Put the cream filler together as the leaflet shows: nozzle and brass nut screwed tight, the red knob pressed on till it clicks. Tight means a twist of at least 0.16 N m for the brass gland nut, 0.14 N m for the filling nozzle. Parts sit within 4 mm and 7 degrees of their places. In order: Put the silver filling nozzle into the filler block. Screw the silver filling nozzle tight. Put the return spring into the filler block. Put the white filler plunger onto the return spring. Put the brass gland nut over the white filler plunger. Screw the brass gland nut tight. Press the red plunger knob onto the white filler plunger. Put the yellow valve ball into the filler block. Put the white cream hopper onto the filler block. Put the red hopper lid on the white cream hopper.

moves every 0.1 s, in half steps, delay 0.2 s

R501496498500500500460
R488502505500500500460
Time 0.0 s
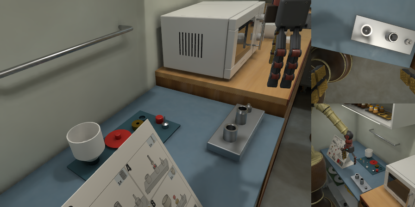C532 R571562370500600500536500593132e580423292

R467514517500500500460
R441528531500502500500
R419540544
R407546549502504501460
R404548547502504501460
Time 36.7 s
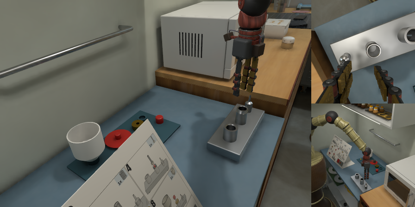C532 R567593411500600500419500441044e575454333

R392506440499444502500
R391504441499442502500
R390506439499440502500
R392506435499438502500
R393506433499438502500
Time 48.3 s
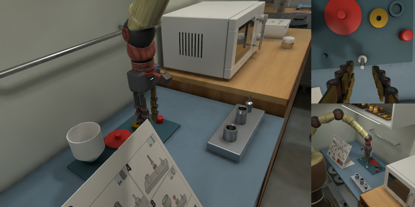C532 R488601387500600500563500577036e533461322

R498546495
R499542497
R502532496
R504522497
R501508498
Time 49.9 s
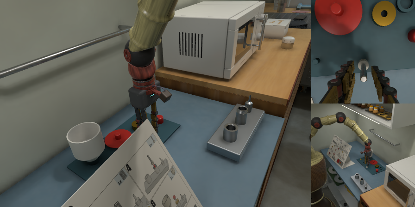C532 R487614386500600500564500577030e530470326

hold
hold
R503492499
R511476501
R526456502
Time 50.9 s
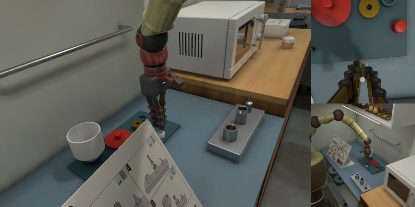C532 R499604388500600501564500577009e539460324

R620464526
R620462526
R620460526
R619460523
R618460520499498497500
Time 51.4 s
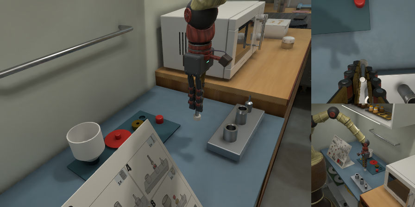C532 R531594395499600501563500578009e557451324

R612464519
R599472517
R578488511
R554504508
R528520503
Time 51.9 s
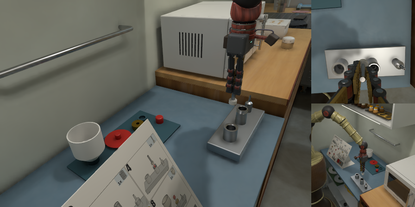C532 R561585401499600500562500578009e573445323

R509528500
R502518496
R502504496
hold
hold
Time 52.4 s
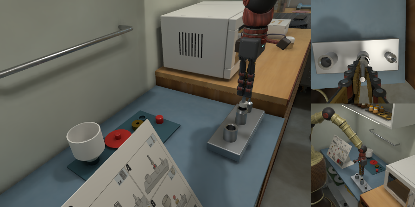C532 R569590402500600500562500578009e576448326

hold
R498498499
R498502499
R501504498
R502506496
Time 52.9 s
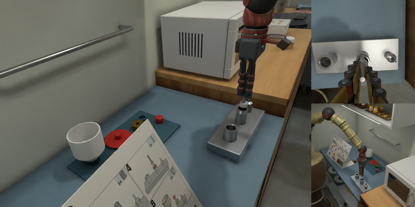C532 R569590402500600500562500578009e576448326

R502506496
R502506496
R501506498
R501506498
R501506498
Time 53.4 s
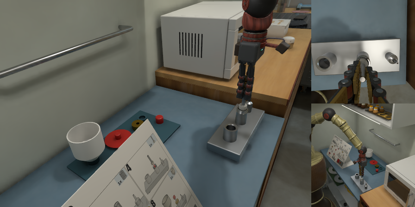C532 R569593402500600500562500578009e576450327

R501506498
R501506498
R502506496
R502506496
R501506498
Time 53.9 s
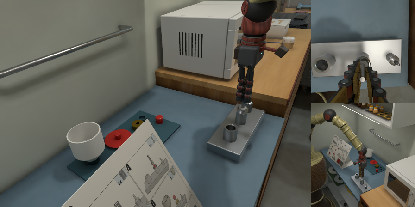C532 R569596402500600500562500578009e576451329

R501506498
R500506496
hold
hold
hold
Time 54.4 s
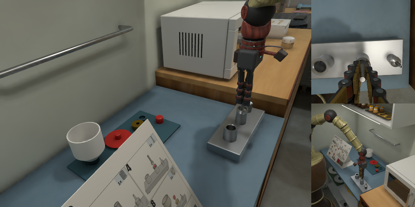C532 R569598402500600500562500578009e576453330

R501496498500500500540
R501496498500500500540
R501496498500500500540
R502496496500500500540
R502496496502500501540
R501496498502500501540
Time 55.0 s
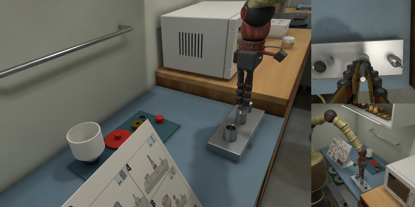C532 R568598402500600500562500578015e575453330

R501496498500500500535
hold
hold
hold
hold
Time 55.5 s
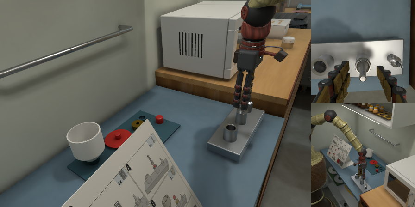C532 R569598402500600500562500578058e576453330

hold
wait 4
R502482496
R502460496
R496448498500498500500
R489454499
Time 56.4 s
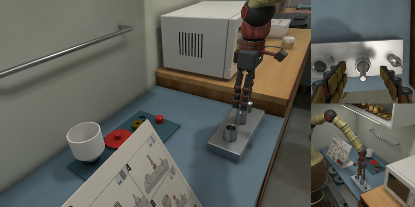C532 R569597402500600500562500578066e576452329

R467474503500492500500
R434494506500482500500
R406512508500472500500
R389522510500464500500
R384524510500456500500
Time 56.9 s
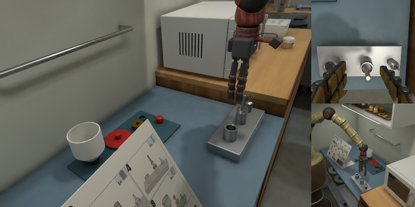C532 R561589403500600500556500583066e572449326

R383526509501450503500
R384528510501448503500
R384532510501446503500
R383532509501444503500
R383530509501444503500
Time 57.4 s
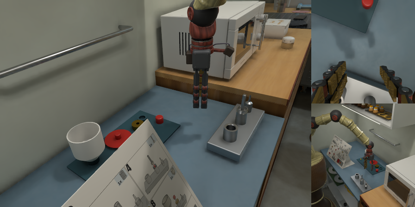C532 R529597407500600500518500598066e555459332

R381528508502446501500
R381526508502450501500
R385522508501456503500
R393522508501462503500
R409522507501470503500
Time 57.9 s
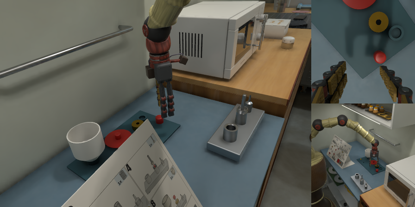C532 R497606411501600500468501595066e537474336

R430520505501478503500
R456520502503488504500
R479524501
R496520498501498503500
R501508498
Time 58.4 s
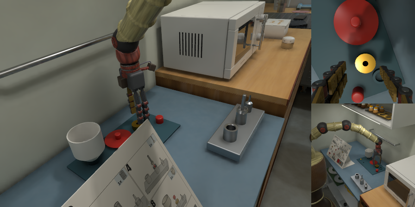C532 R474613413500600500445500584066e525489338

hold
hold
hold
R501514498
R503532499501502498500
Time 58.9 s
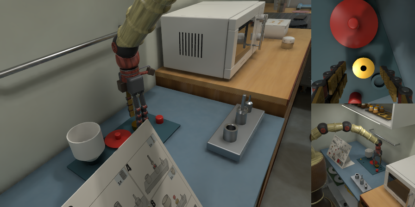C532 R473616413499600500444500583066e525492338

R503536499
R501522498
R502508496
hold
hold
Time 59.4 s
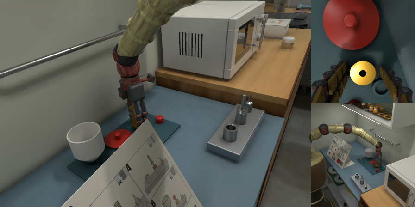C532 R473624413500600500445500584066e524497339

hold
R501496498500500500477
hold
hold
hold
